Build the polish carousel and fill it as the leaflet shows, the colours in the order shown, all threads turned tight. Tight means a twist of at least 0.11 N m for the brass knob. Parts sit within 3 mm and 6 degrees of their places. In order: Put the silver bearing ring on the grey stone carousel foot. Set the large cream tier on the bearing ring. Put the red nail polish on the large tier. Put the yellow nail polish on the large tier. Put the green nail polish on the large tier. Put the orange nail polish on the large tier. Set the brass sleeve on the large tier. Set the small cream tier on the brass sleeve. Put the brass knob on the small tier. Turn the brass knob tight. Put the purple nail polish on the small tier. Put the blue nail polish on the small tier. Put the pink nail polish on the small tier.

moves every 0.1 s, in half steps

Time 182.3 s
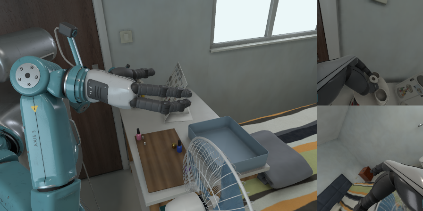C530 R502543340585518550550506414096t515488623i521606624m504606625e448600307 L451653608569563535545500411012t515473624i515438626m507455563e379650523

L500520498
L500526498
L498528500
L498524502
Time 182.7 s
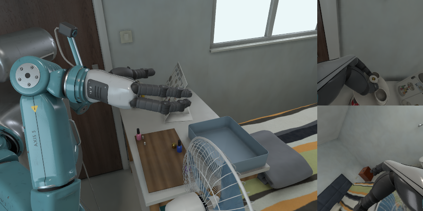C530 R502543340584518550550506414096t515488623i521606624m504606625e448600307 L451658608569563535545500411012t515473624i515438626m507455563e379651521

L500518500e494502498
L500510500
L500504500
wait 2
Lt501493498i501507498
Lt500501500i500501500
Li500499500
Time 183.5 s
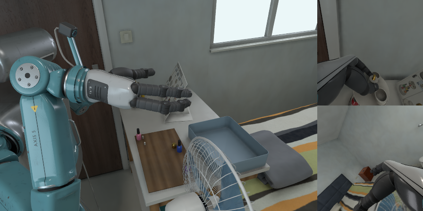C530 R502543340584518550550506414096t515488623i521606624m504606625e448600307 L451660608569563535545500411014t515474624i515437626m507455563e378652521

Lt500501500i500498500
Lt500502500i500498500
Lt500503500i500498500
Lt500506500i500492500m500502503
Lt500504500m500502504
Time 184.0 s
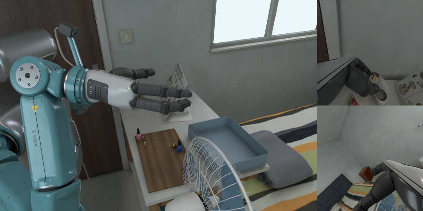C530 R502543340584518550550506414096t515488623i521606624m504606625e448600307 L451660608569563535545500411021t515479624i515431626m507456565e378652521

Lt500501500m499502507
Lm499500506
Lm500499506
Lm500500502
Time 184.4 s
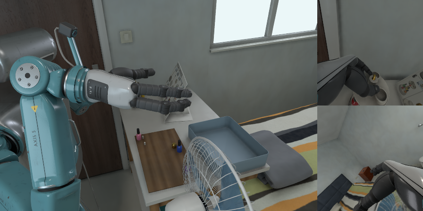C530 R502543340585518550550506414096t515488623i521606624m504606625e448600307 L451660608569563535545500411022t515479624i515427626m506457573e378652521

L494498498m500500502
L484494492
L476490480m500499501
L471484461m500499501
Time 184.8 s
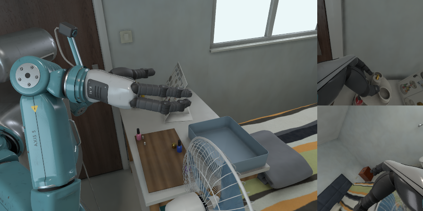C530 R502543340585518550550506414096t515488623i521606624m504606625e448600307 L448659605570563535545500411022t515479624i515427626m506457574e376653519

L487482446
L521484432e500518478
L551490429e522516484
L565492435e536514489
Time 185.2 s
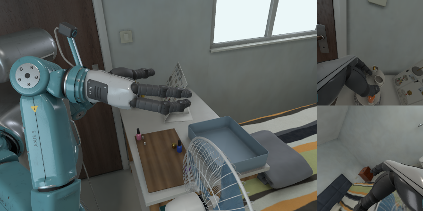C530 R502543340585518550550506414096t515488623i521606624m504606625e448600307 L453656592569563535546500411023t515479624i515427626m506456574e375656514

L557496449
L539496467
L522498482
L510500492
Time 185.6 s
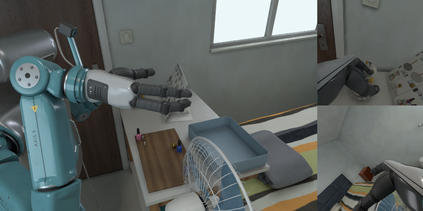C530 R502543340585518550550506414096t515488623i521606624m504606625e448600307 L460655585569563535546500411023t515479624i515427626m506456574e381658513

L502500498
hold
hold
L488494506500502500500t501502500i500498499
L472486514t501507500i500493499
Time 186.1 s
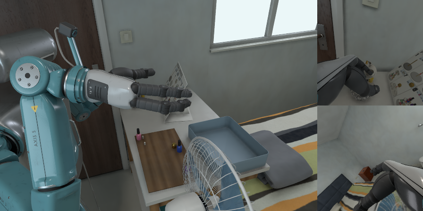C530 R502543340584518550550506414096t515488623i521606624m504606625e448600307 L460655585570563535545500411023t515479624i515427626m506456574e381658513

L448476525500506500500t500507500i500493500
L425476537500508502500e440482513
L411500543500510502500e426484503
L411532543500510502500t500501500e424490487
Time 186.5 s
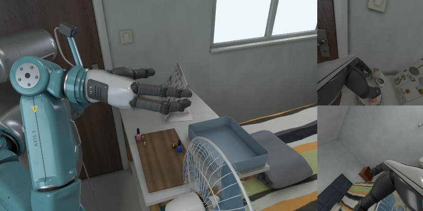C530 R502543340584518550550506414096t515488623i521606624m504606625e448600307 L446652592571563531540500408033t515486624i515420626m506456574e369655515

L421564537500508500500e434498475
L435582531500506500500
L448592525500506502500
L462590519500506502500
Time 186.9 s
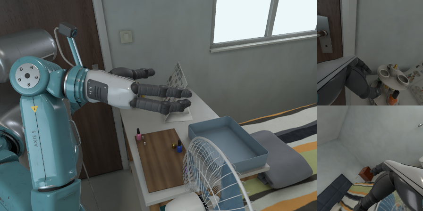C530 R502543339584518550550506414096t515488623i521606624m504606625e448600307 L433665598572564527535500406034t515486624i515420626m506456574e358655509

L484582512
L506574508
L526560508
L538550513
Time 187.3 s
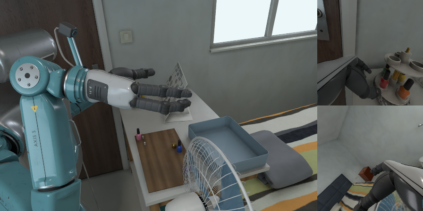C530 R502543340584518550550506414096t515488623i521606624m504606625e448600307 L431683601572564526533500406034t515486624i515420626m506456574e361657507

L542538515
L542528515
L534518513
L524512510
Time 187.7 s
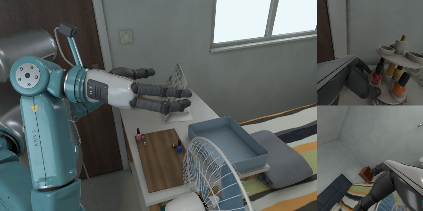C530 R502543340585518550550506414096t515488623i521606624m504606625e448600307 L440690604572564526533500406034t515486624i515420626m506456574e370659509

L510506508
L500502508
L494500508
L494500508e492490510
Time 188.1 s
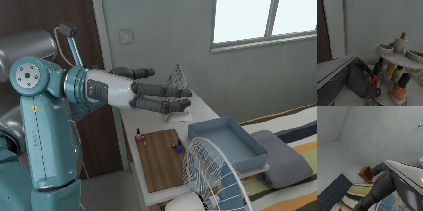C530 R502543340584518550550506414096t515488623i521606624m504606625e448600307 L441691606572564526533500406034t515486624i515420626m506456574e372658511

L496500508
L496500506
L496500504
hold
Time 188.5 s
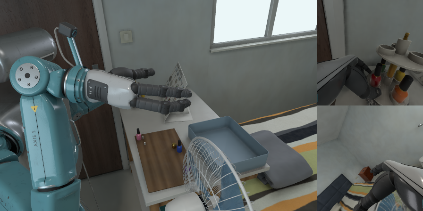C530 R502543340585518550550506414096t515488623i521606624m504606625e448600307 L440691607572564526534500406034t515487624i515420626m506456574e371657512

hold
hold
L492496494
L480490488
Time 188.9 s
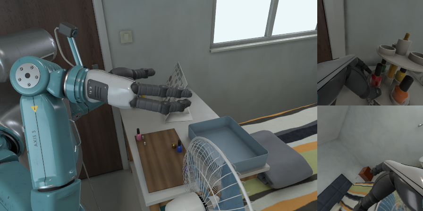C530 R502543340585518550550506414096t515488623i521606624m504606625e448600307 L439690607572564526534500406034t515487624i515420626m506456574e370657512

L466480481
L458466479
L462444483
L474424488
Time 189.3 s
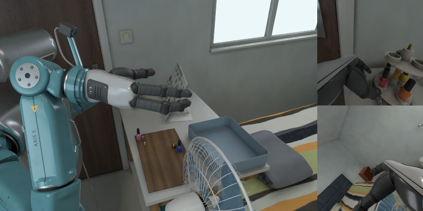C530 R502543340585518550550506414096t515488623i521606624m504606625e448600307 L431683603572564526534500406034t515487624i515420626m506456574e361656509

L496410496
L516408502e491476534
L534424509
L546450513
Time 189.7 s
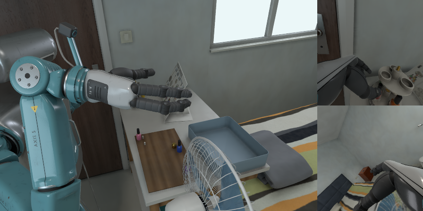C530 R502543339585518550550506414096t515488623i521606624m504606625e448600307 L433665603572564526534500406034t515487624i515420626m506456574e360652514

L548480517
L544502515
L532510509
L520506502
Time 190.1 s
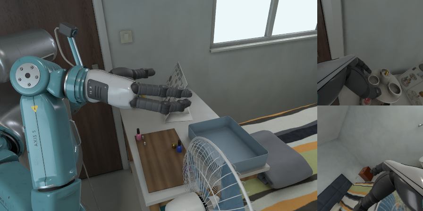C530 R502543340584518550550506414096t515488623i521606624m504606625e448600307 L442663606572564526534500406034t515487624i515420626m506456574e367651519

L510504496
L502502494
L500502492
L498500492
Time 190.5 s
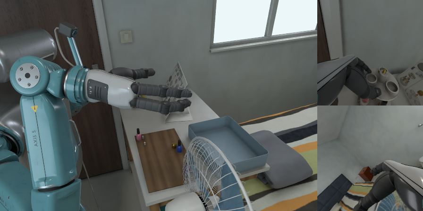C530 R502543340584518550550506414096t515488623i521606624m504606625e448600307 L444664605572564526534500406034t515487624i515420626m506456574e368652518

L500500494
hold
hold
hold
L500500498
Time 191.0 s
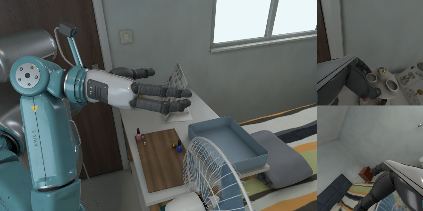C530 R502543340584518550550506414096t515488623i521606624m504606625e448600307 L444664604572564526534500406034t515487624i515420626m506456574e368652518

L500500496
hold
L500500498
L500498500
